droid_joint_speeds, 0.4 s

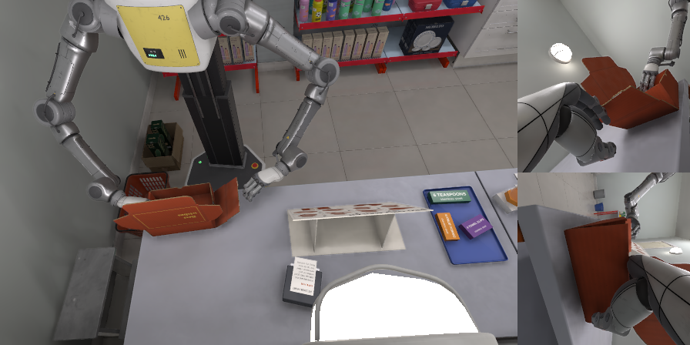R joints 35 41 -81 74 -4 23 -8, 593 -87 836, 64 40 -65, -41 90 15, 23, tips 15 31 135, 25 70 136, 6 70 135, -11 70 131. L joints -8 56 -46 94 18 34 15, 443 302 875, 50 -50 -71, -50 50 -71, 29, tips 15 -28 134, 25 -73 135, 6 -73 135, -11 -74 131. Torso joints 901. Base. Camera 943 476 1886, -51 -13 -85, -13 99 -7

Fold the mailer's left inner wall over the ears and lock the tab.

[0.00, 0.00, 0.00, 0.00, 0.00, 0.00, 0.00, 0.78, 0.000, 0.000, 0.000, 0.000, 0.000, 0.000, 0.000, 0.000, 0.000, 0.000, 0.000, 0.000, 0.50, 0.28, -0.43, 0.30, -0.20, -0.39, 0.36, 0.72, 0.000, 0.000, 0.000, 0.000, 0.000, 0.000, 0.000, 0.000, 0.000, 0.000, 0.000, 0.000, 0.000, 0.000, 0.000, 0.000]
